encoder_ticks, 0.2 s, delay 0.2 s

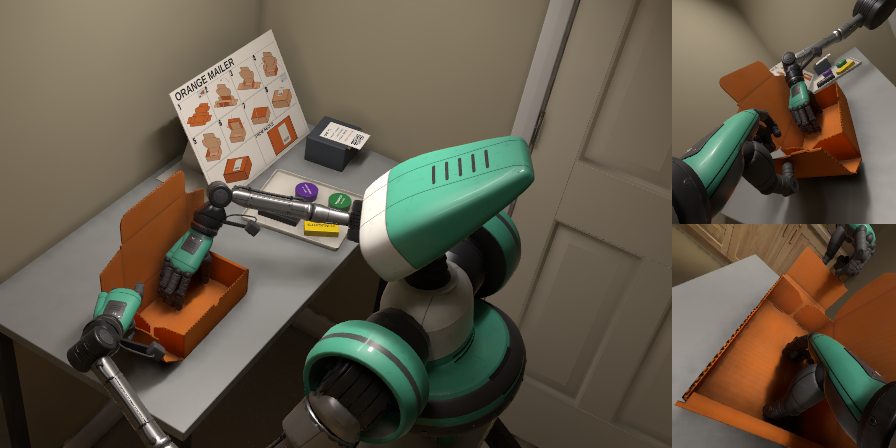R joints 67 21 -50 71 82 -78 -56, 573 -32 816, 2 1 -100, 0 100 1, 83, tips 16 -4 124, 21 94 126, 4 94 125, -12 97 122, -27 95 107. L joints 36 37 -8 98 92 -72 -50, 551 170 912, 20 -45 -87, -35 80 -49, 27, tips 16 -17 106, 16 -76 107, 6 -44 74, -10 -40 66, -21 -39 60. Torso joints 194. Base. Camera -243 1056 2158, 32 -70 -64, -86 -50 12
2807,2290,1477,2858,2979,1159,1413,83,16,-4,124,21,94,126,4,94,125,-12,97,122,-27,95,107,2454,2463,1960,3161,3100,1228,1483,27,16,-17,106,16,-76,107,6,-44,74,-10,-40,66,-21,-39,60,194,0,0,2048

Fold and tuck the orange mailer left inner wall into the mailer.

2800,2285,1471,2839,2974,1165,1401,82,15,-1,125,21,95,125,4,95,126,-12,97,122,-28,97,107,2559,2381,1878,3104,3126,1178,1458,27,16,-18,106,16,-76,107,6,-44,74,-11,-40,66,-21,-39,59,193,0,0,2048
